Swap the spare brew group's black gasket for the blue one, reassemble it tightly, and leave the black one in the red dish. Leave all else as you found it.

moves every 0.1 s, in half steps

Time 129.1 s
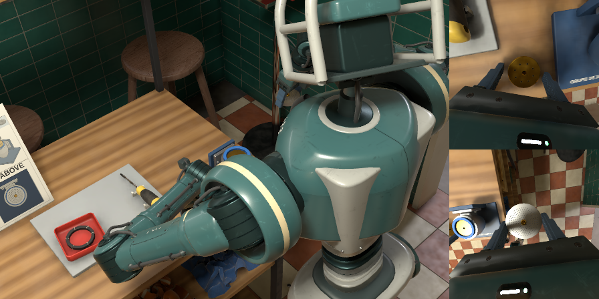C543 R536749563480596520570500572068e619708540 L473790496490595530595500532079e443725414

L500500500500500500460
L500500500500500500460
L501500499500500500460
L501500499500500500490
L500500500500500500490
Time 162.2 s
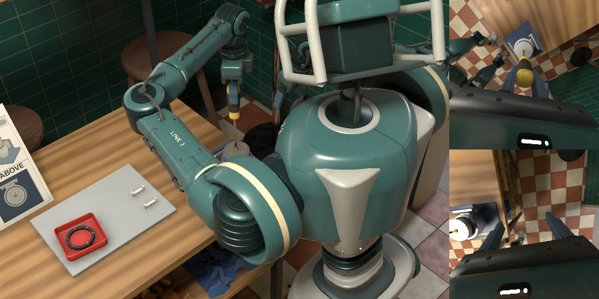C543 R535749563480596519570500572086e619708540 L499716525498600500496500600029e459673462

L500500503499390501500
L499500501500392500500
L499500501500390500500e500496500
L499500501500390500500
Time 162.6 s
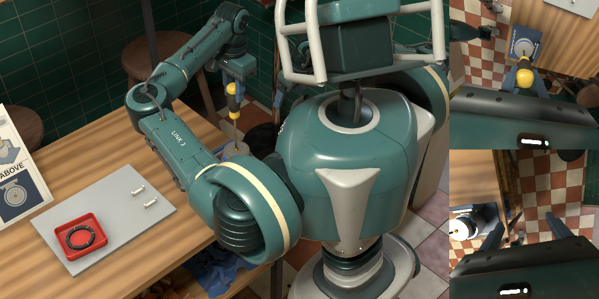C543 R536749563480596520570500572086e619708540 L499716525499600499424500565029e460673463

L500500500500390500500
L497500500500390500500
L497500500500390500500e496494496
L497500500500392500500
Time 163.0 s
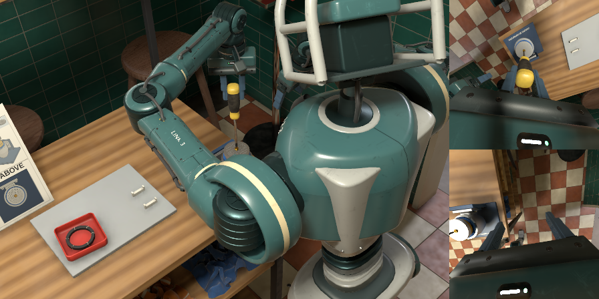C543 R536749563480596519570500572086e619708540 L498716525500600499401500489029e459672462

L499498499500390500500
L499498499500390500500
L499500499499390501500
L499500499497390500500e497496497
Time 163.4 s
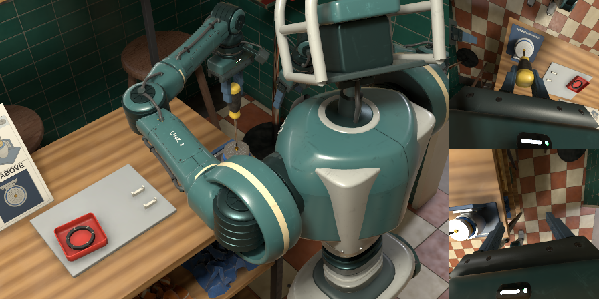C543 R536749563480596520570500572086e619708540 L498716525501600499441500419029e458673462

L499500499500394500500
L499500499500404500500
L500500497500422500500
L501500499500450500500
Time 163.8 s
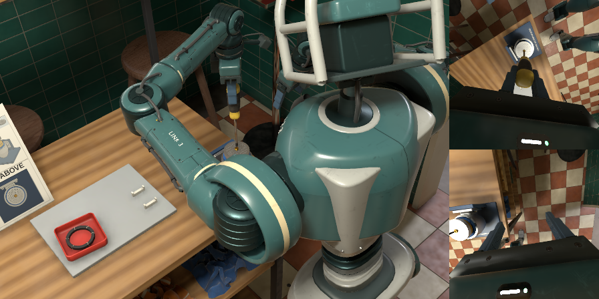C543 R536749563480596520570500572086e619708540 L498716524502600500508500400029e457672461

L500500500500476500500e500492500
L500500500500490500500
hold
hold
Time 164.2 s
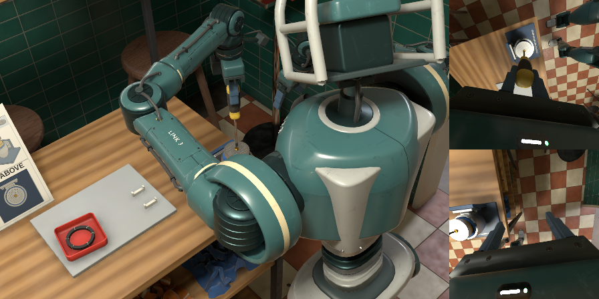C543 R536749563480596519570500572086e619708540 L498716524502600500520500402029e457671461

L500498500
hold
L500502500
L500506500
L500510500
L500510500500506500500
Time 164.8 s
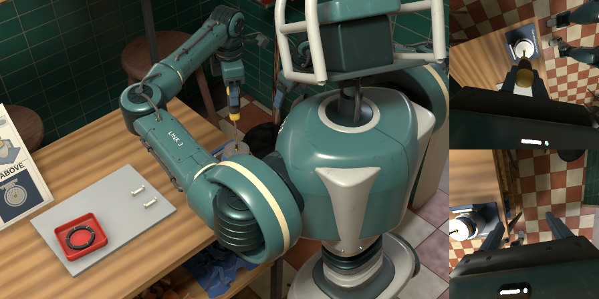C543 R536749563480596520570500572086e619708540 L498718524502600500519500402029e457672461

L500506500500538500500
L501504501501572499500
L501502501501594499500
L501502501501606499500
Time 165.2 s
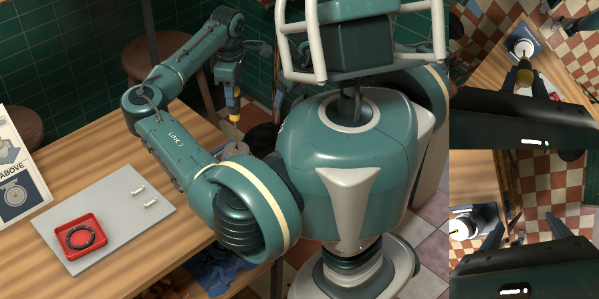C543 R536749563480596520570500572086e619708540 L498718525501600500463500407029e457673461

L503502503499610499500e506498503
L503502503499608499500
L501502501500610500500
L501502501501610499500
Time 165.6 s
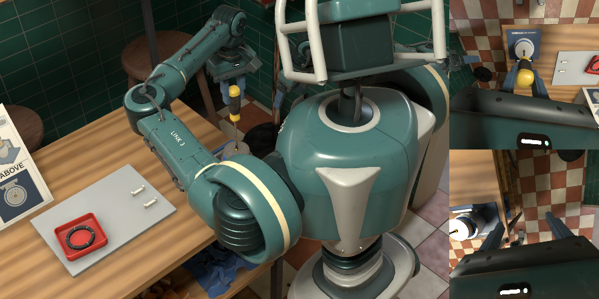C543 R536749563480596520570500572086e619708540 L498718525500600499407500464029e459673462

L503502500499610499500e503500500
L503502500500608500500
L501502499500610500500
L501502499500610500500
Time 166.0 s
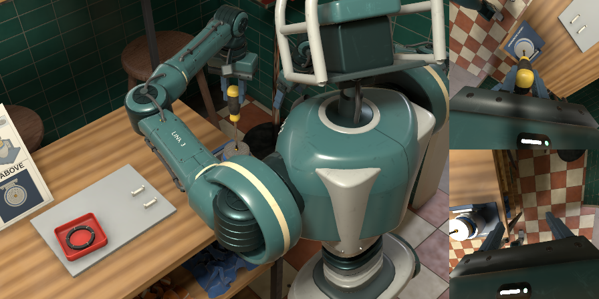C543 R536749563480596520570500572086e619708540 L499718525499600499410500543029e459674462

L501502499500610500500e500498500
L501502499500610500500
L500502497500610500500
L499502499500610500500
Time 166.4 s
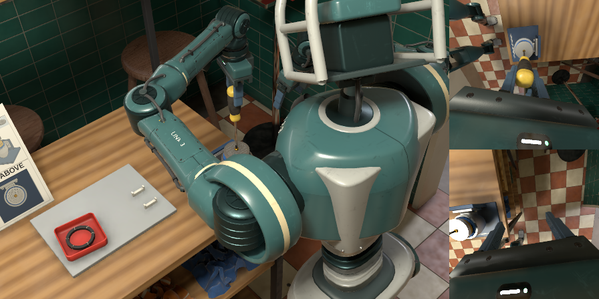C543 R536749563480596520570500572086e619708540 L499718525498600500471500596029e459674462

L499502499500610500500e496496496
L499502499500610500500
L499502499501610501500
L499502499501608501500
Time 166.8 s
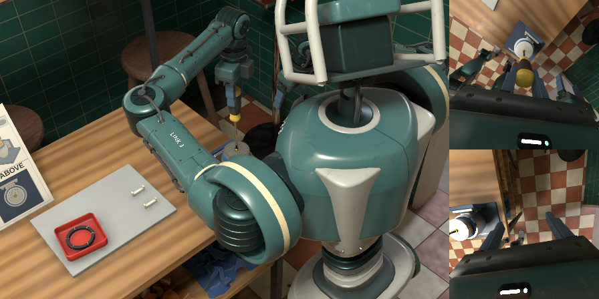C543 R536749563480596520570500572086e619708540 L499718524498600501551500586029e458674462

L496502499501610499500
L496502499501608499500e494498497
L497502500501602499500
L499502501501586501500
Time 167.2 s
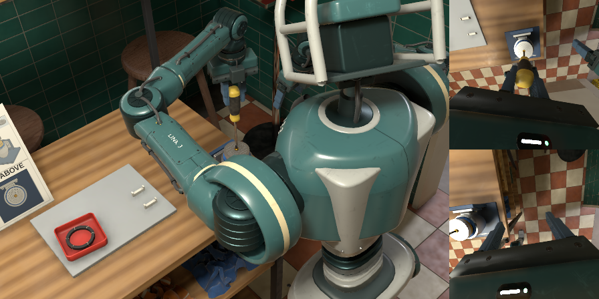C543 R536749563480596520570500572086e619708540 L499718524500600501597500526029e457674461

L499494501501548501500
L499488501500508500500
L500488500500464500500
L503494500501430501500
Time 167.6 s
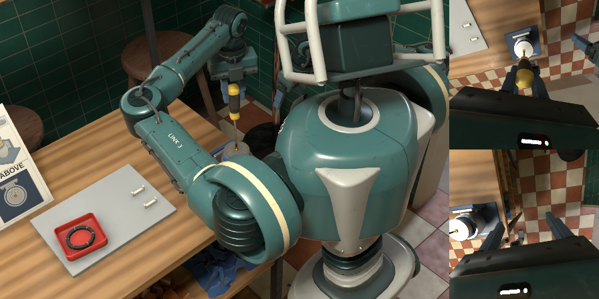C543 R536749563480596520570500572086e619708540 L499717524500600502595500531029e457674461

L501496501501408501500e504494504
L501498501500398500500
L501500501499392499500e504490501
L501500501500392500500
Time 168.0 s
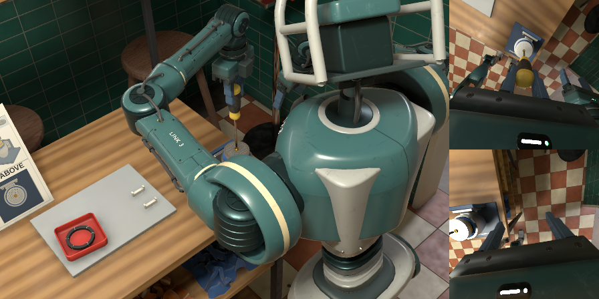C543 R536749563480596519570500572086e619708540 L499717524499600501546500589029e458673462

L500498503499392501500
L500498503499390501500
L499500501500390500500
L499500501500390500500
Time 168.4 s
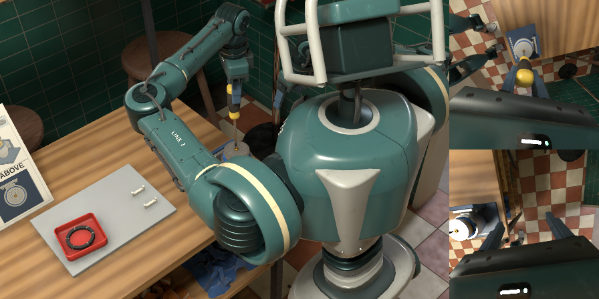C543 R536749563480596520570500572086e619708540 L499716525498600500467500594029e459673462

L499500501500390500500e501494501
L501500501500390500500
L500500500500390500500
L499502501497390500500
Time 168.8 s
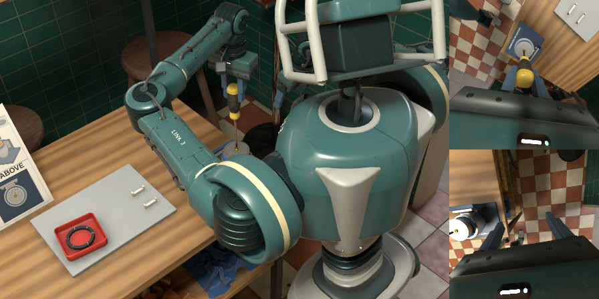C543 R536749563480596519570500572086e619708540 L499716525499600499408500539029e459672462

L496500502499390501500e501496501
L499500501500390500500
L499498499500392500500e494494494
L499500499500392500500
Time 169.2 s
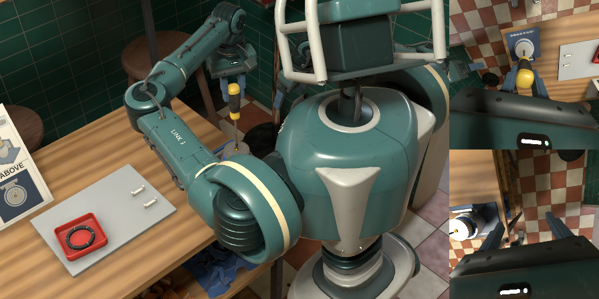C543 R536749563480596519570500572086e619708540 L498716525501600498409500459029e459672462

L499498499500390500500
L499498499500390500500
L499500499499390501500e497494497
L499500499499392501500
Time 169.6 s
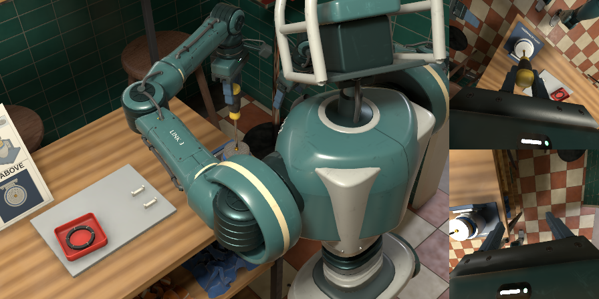C543 R535748563480596520570500572086e619708540 L498716525501600499468500405029e458671462

L499498499500406500500
L500500497500422500500
L500500497500450500500e496494496
L500500500500474500500
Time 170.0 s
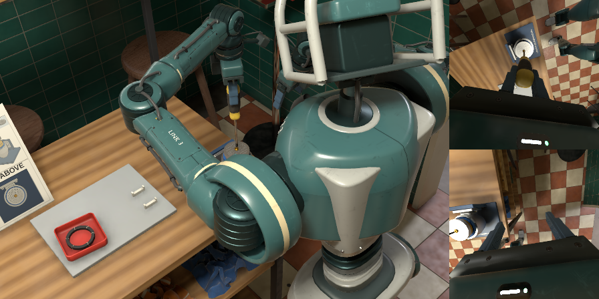C543 R536749563480596520570500572086e619708540 L498716524502600500516500401029e457671461

hold
L500500500500498500500
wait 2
L500502500
L501506501
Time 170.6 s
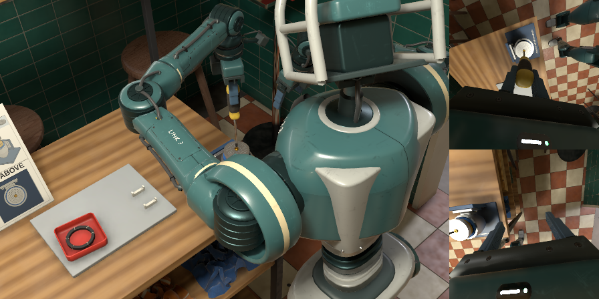C543 R536749563480596520570500572086e619708540 L498717524502600500519500402029e457671461

L500510500
L500510500500506500500
L500508500500536500500
L501504501501572499500
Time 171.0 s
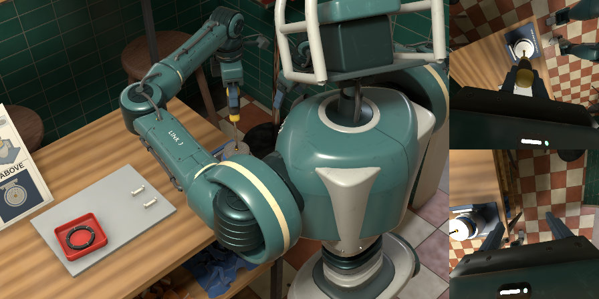C543 R536749563480596520570500572086e619708540 L498718524502600500508500400029e457672461

L501504501501594499500
L501504501500606500500e506502506
L503504503500610500500
L501504501499610499500
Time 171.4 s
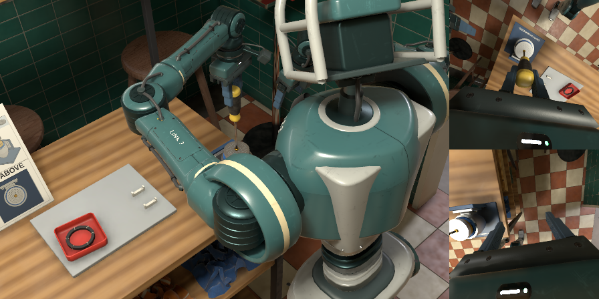C543 R536748563480596520570500572086e619707540 L498718525501600499437500422029e458672462

L501504501500610497500
L501504501500610497500e504500504
L503504500500612500500
L503504500500610500500
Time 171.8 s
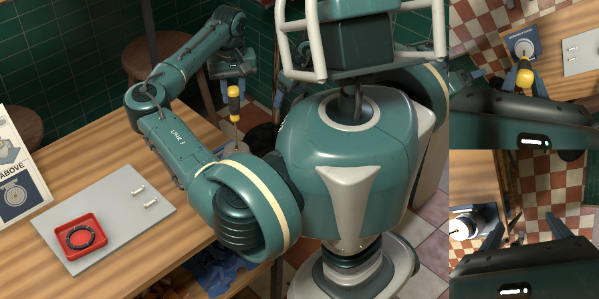C543 R536749563480596520570500572086e619707540 L498718525500600498400500494029e459673462

L503504500500610500500
L501504499500612500500e503502503
L501504499500612500500
L501504499500610500500
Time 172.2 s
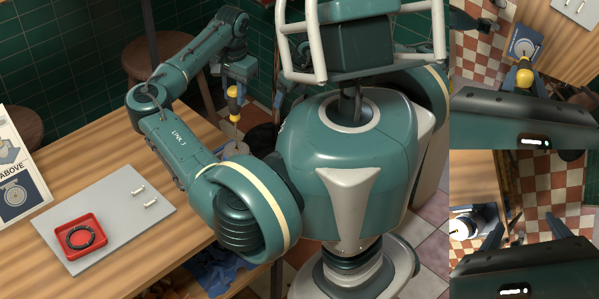C543 R536749563480596520570500572086e619708540 L499718525499600499428500569029e459673463

L500504497500610500500e496496496
L500504497500610500500
L499504499500610500500
L499504499500610500500
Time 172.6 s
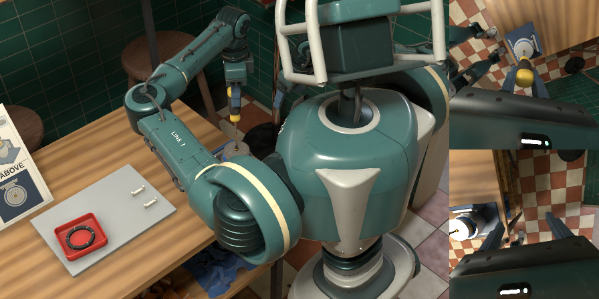C543 R536748563480596520570500572086e619708540 L499718524498600500501500600029e459673462

L499504499500610500500
L499504499501612499500e494502497
L496504499501612499500
L497504500503608500500
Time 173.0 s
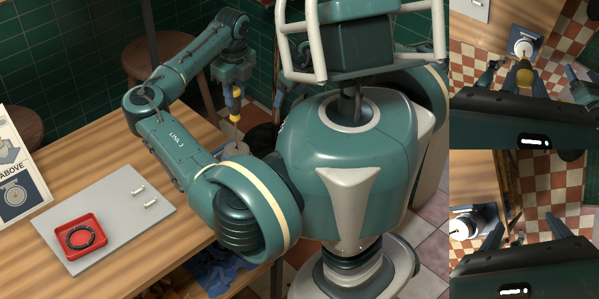C543 R536748563480596520570500572086e619708540 L499718524499600501575500567029e458674461

L497504500503600500500e494500497
L497502500501586499500
L499496501500550500500
L501488501501506501500
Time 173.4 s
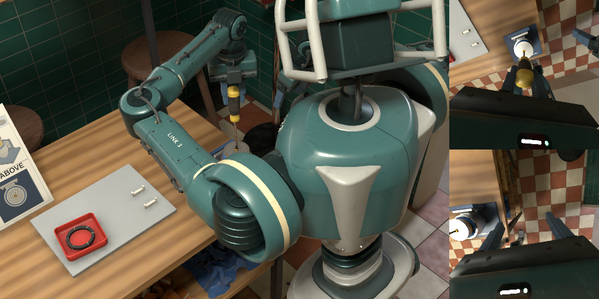C543 R536749563480596519570500572086e619707540 L498718524500600501599500513029e457674461

L501486501501464501500
L500492500500432500500
L501498501500408500500e503492500
L501500501500396500500
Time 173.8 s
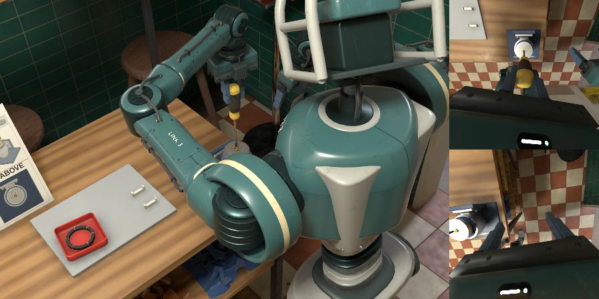C543 R535749563480596520570500572086e619708540 L499717524499600502583500555029e458673461

L501498501499392501500
L501498501499390501500
L501500501500390500500
L501500501500390500500e501494499
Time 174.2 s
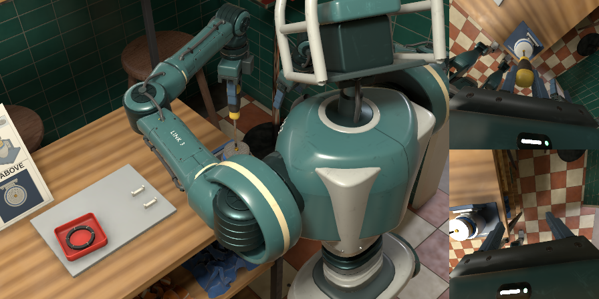C543 R536748563480596520570500572086e619708540 L499716525498600501517500599029e459673462

L499500501500390500500
L499500501499392501500
L499500501500390500500
L499500501500390500500e501496501
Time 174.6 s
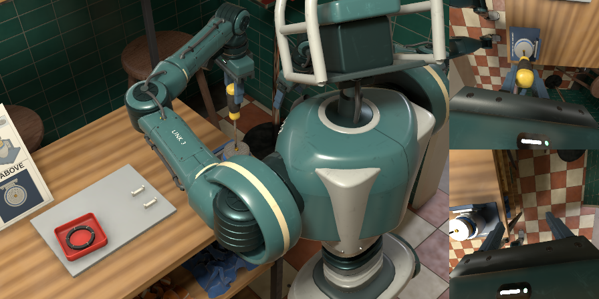C543 R536749563480596520570500572086e619708540 L499717525498600499439500579029e459672462

L499500501500390500500
L499498501500390500500
L499500501500392500500e499496499
L497500500499390499500
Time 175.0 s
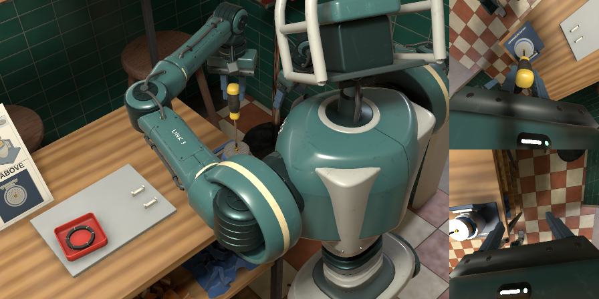C543 R536749563480596520570500572086e619708540 L499717525500600498400500509029e459671462

L499498499499390499500
L499500499499390501500
L499500499499390501500e496492496
L499500499500390500500
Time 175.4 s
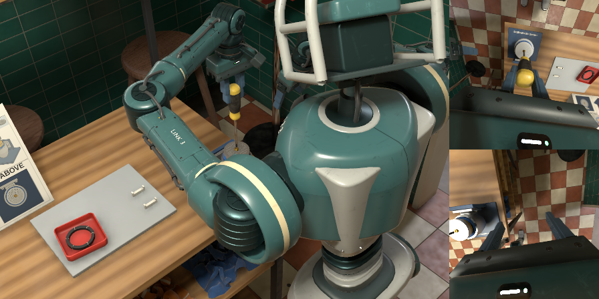C543 R536749563480596519570500572086e619708540 L498717525501600498426500433029e459671462

L499498499500390500500
L499500499500394500500
L499500499499406501500e497494497
L500500497500422500500
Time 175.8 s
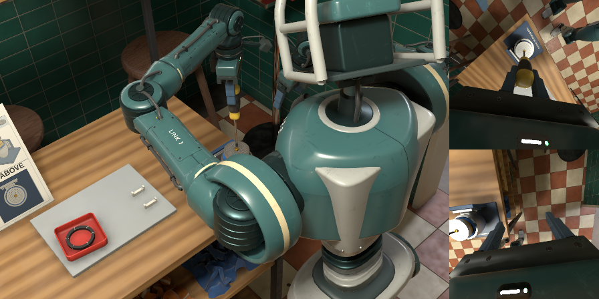C543 R536749563480596519570500572086e619708540 L498717525502600500495500400029e457670461

L501498499500450500500
L500500500500474500500
hold
L500500500500498500500
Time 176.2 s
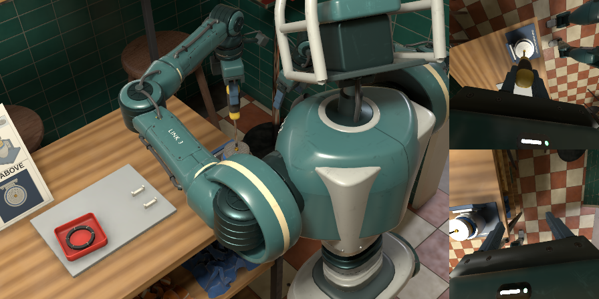C543 R536749563480596519570500572086e619708540 L498717525502600501519500402029e457670461

hold
hold
L500502500
L501506499
L501510499
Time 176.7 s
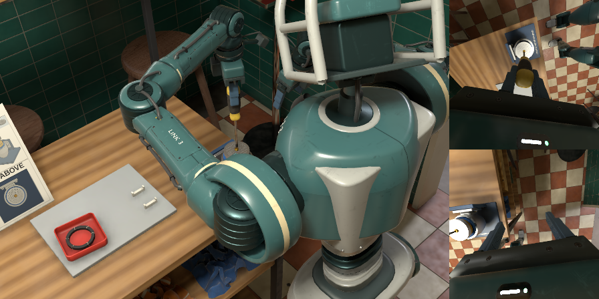C543 R536749563480596520570500572086e619708540 L498718524502600500520500402029e457670461

L500510500500506500500
L499506501500536500500
L500504503501572499500e503500503
L500504503501594499500
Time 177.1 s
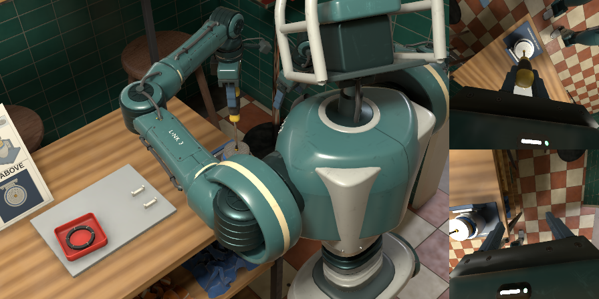C543 R536749563480596520570500572086e619708540 L498718525502600500483500401029e457671461

L503504503501606499500
L503504503500610500500
L501504501500610500500e507504507
L501504501500610497500
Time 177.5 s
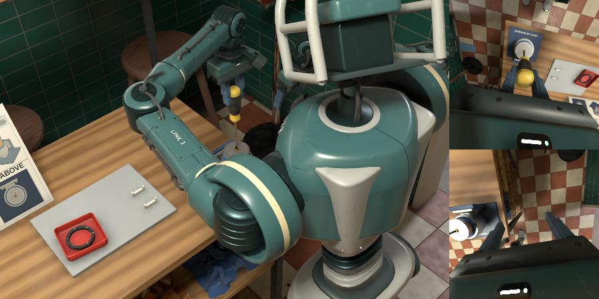C543 R536748563480596520570500572086e619708540 L498718525501600498417500444029e459672462

L501504501500612497500
L503504500500612500500e504498501
L503504500500612500500
L503504500500612500500
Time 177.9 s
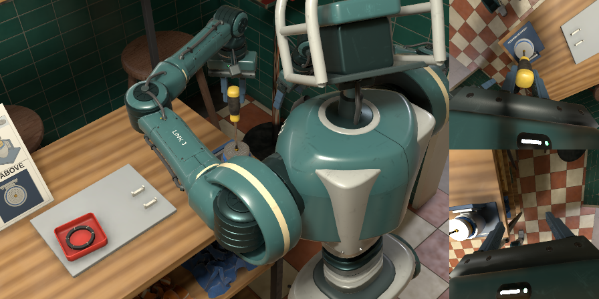C543 R536749563480596520570500572086e619708540 L499718525499600498403500524029e459672462

L501504499500610500500
L501504499500610500500e499498499
L500504500500610500500
L499504499500610500500
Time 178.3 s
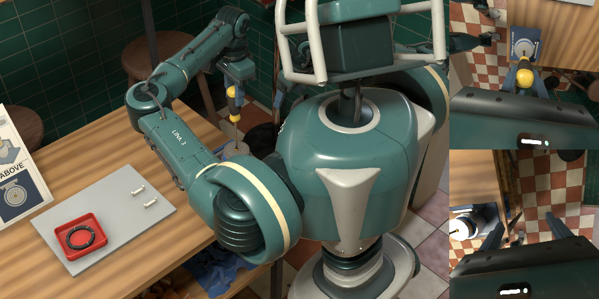C543 R536748563480596520570500572086e619708540 L499719525498600499452500587029e459672462

L499504499500610500500
L499504499500610500500e494500494
L499504499500610500500
L499504499500610500500
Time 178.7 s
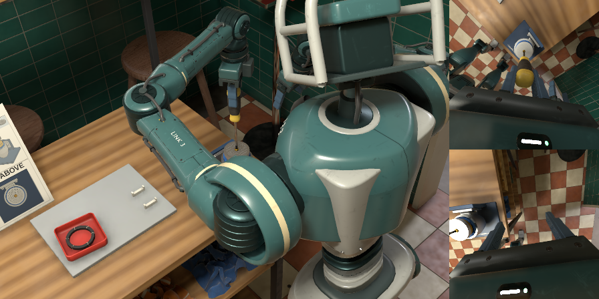C543 R536749563480596520570500572086e619708540 L499719524498600500532500595029e459673462

L499504499501610501500
L499504499501610499500e493502496
L497504500501608499500
L497504500501600499500
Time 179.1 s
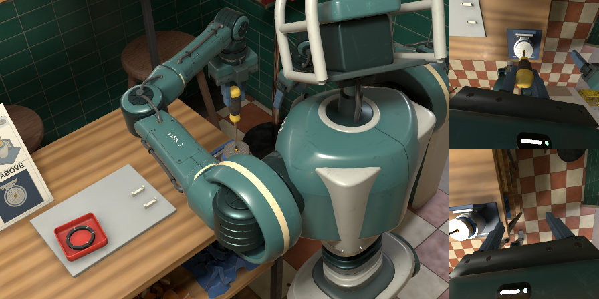C543 R536749563480596520570500572086e619708540 L499719524499600502591500542029e457673461

L497502500501586499500
L499496501500550500500
L500488500501506501500
L501486501501464501500e500484497
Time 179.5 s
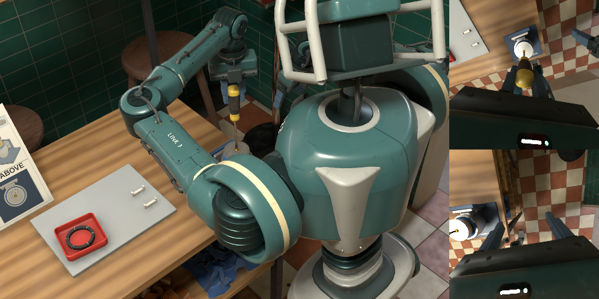C543 R536749563480596519570500572086e619708540 L499717524499600502598500519029e457674461

L501492501500432500500
L501498501500408500500
L501500501500398500500
L501500501499392501500
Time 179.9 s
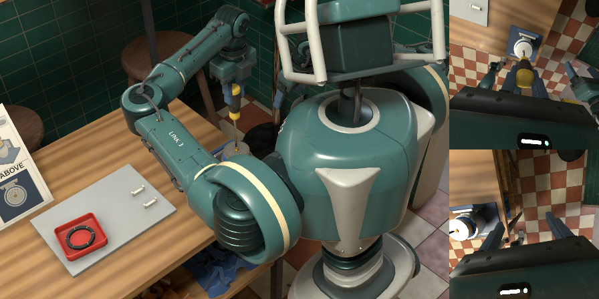C543 R536749563480596520570500572086e619708540 L499717524498600502564500577029e458673461

L501500501499390501500e507492504
L501500501500390500500
L500498500500390500500
L499500501500390500500
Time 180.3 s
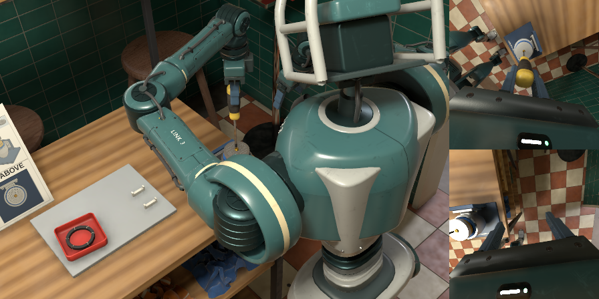C543 R536749563480596520570500572086e619708540 L499717524498600500486500599029e459672462

L500500503500390500500e504492501
L500500503499390501500
L499498501499390501500
L500498500500390500500
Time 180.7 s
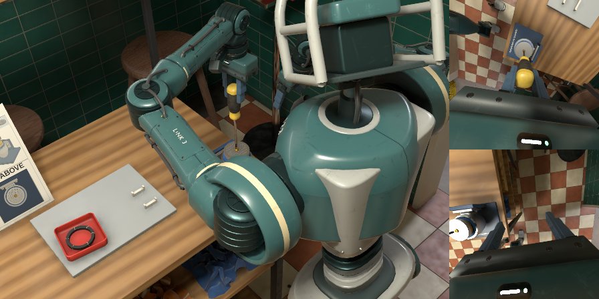C543 R536749563480596520570500572086e619708540 L499717525498600498418500557029e460671463

L497500500500390500500e496494496
L497500500500390500500
L497500500500390500500
L497500500500390500500
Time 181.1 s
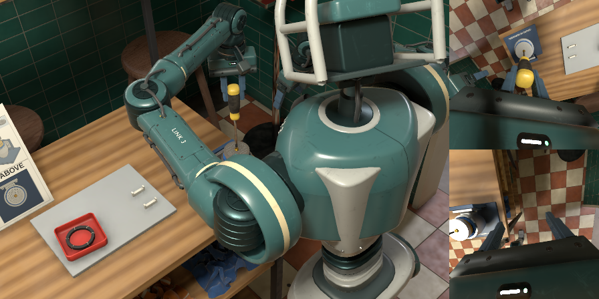C543 R536749563480596519570500572086e619708540 L498717525500600498402500478029e459670462

L497500500500390500500
L499500499500392500500e494490494
L499500499500392500500
L499498499500390500500
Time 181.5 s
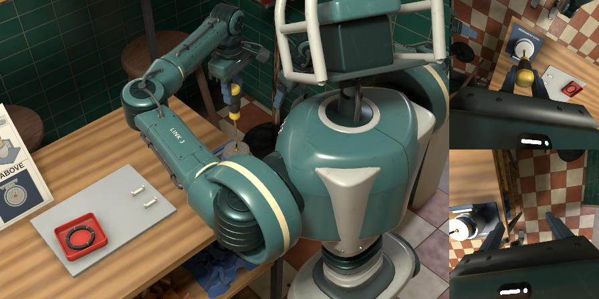C543 R536749563480596519570500572086e619708540 L498717525502600499450500413029e458669461

L500500497499392499500
L500500497500406500500
L501498499499422501500e498490496
L500498500499450501500
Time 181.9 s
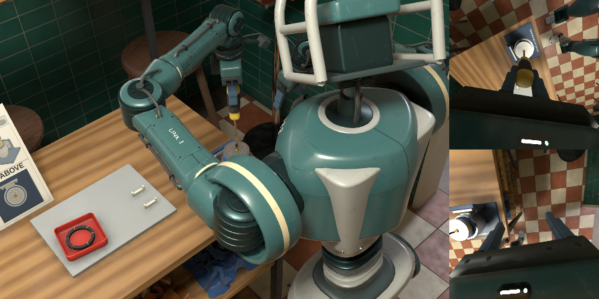C543 R536749563480596520570500572086e619708540 L498717524502600500513500401029e457669460

L500500500500476500500
L500500500500490500500
hold
hold
L500502500
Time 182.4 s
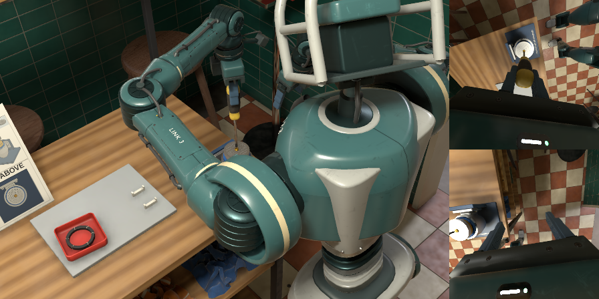C543 R536749563480596520570500572086e619708540 L498717524502600500520500402029e457668460

L500506500501500499500
L500510500
L500510500500504500500
L501508501500522500500
